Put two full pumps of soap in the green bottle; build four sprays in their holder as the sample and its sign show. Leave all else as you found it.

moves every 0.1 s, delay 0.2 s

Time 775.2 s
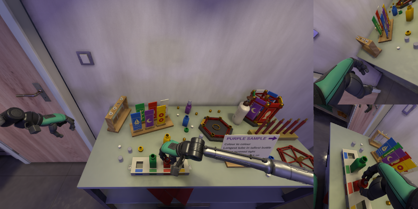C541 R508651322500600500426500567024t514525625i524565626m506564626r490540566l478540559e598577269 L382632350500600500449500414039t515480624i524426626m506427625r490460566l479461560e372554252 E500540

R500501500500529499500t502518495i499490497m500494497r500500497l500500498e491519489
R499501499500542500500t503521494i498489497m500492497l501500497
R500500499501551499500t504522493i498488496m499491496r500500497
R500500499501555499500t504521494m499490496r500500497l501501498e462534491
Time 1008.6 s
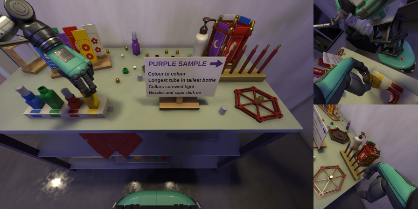C553 R627542341500600500451500587038t515520624i523573625m506573625r490540566l479539560e616538257 L436577324500600499416501554021t515471624i524435625m506435625r490457556l478458551e384547269 E500540

L500500500500509501500
L500500500500507500500
hold
hold
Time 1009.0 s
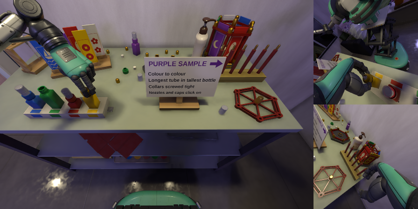C553 R627542341500600500451500587038t515520624i523573625m506573625r490540566l479539560e616538257 L436577324500600499423500564021t515471624i524435625m506435625r490457556l478458551e386548271 E500540

L499500499501498500500t501483495i499509498m500508497
L500500500501497500500t500492498i499504499m500504499
L500500500500496500500t500501500i500499500m500499500
L500500500500494501500t500501500
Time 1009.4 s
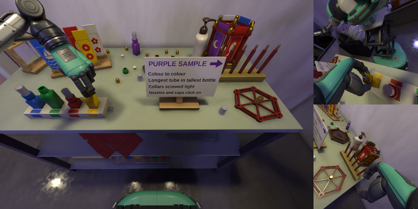C553 R627542341500600500451500587038t515520624i523573625m506573625r490540566l479539560e616538257 L436577324500600500423500564021t514471624i524435625m506435625r490457556l478458551e385548271 E500540

L499500500500484501500t500501500i500498500m500498500e490495488
L499500500500472500500t501502500i500498500m500498500
L499499499500460499500t501504500i500496500m500496500
L499500499500452499500t501505500i500495500m500495500r500502504l500502504
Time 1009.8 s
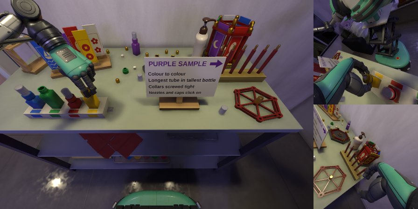C553 R627542341500600500451500587038t515520624i523573625m506573625r490540566l479539560e616538257 L436578325499600500413499549025t514474624i524433625m506433626r490457556l478458551e381547266 E500540

L500499499501449500500r500501504l500501503
L500499499501449500500r500502507l501502506
L500499499501449499500
L500499500501448499500r500500504l500500503
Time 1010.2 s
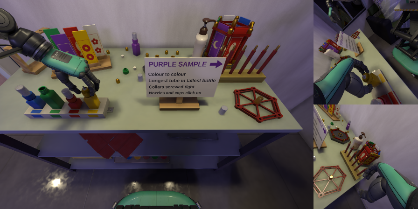C553 R627542341500600500451500587038t515520624i523573625m506573625r490540566l479539560e616538257 L436578324499600499402499482035t515478624i524428625m506428626r490459559l478459554e372542250 E500540

L501499500501449499500r500500502l500500502
L501499499501451499500r500500502l500500502
L501499499500451500500l501501502
L501499500500449500500r500500502
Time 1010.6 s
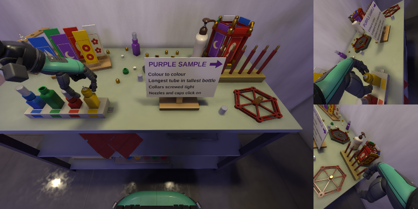C553 R627542341500600500451500587038t515520624i523573625m506573625r490540566l479539560e616538257 L436578325499600499441499420036t515479624i524428625m506428626r490459564l478460558e369536240 E500540

L501499501501448500500e509513529
L501500501501449500500
L500499501500456500500
L500500500500466500500
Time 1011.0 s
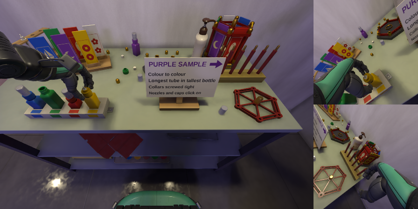C553 R627542341500600500451500587038t515520624i523573625m506573625r490540566l479539560e616538257 L436578324500600500511500401036t515479624i524428625m506428626r490459566l479461559e372541250 E500540

L500500499499481501500
L500500499499493501500
hold
hold
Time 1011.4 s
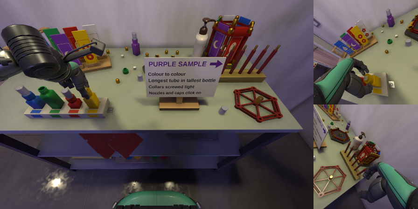C553 R627542341500600500451500587038t515520624i523573625m506573625r490540566l479539560e616538257 L436578324500600500549500413036t515479624i524428625m506428626r490459566l479461559e377546259 E500540

L502500500t500498500i500502500m500503500
L503500501500501499500t500495500i500505500m500506500
L502500501500502499500i500505500
L500500500500503500500t500496500i500505500m500506500
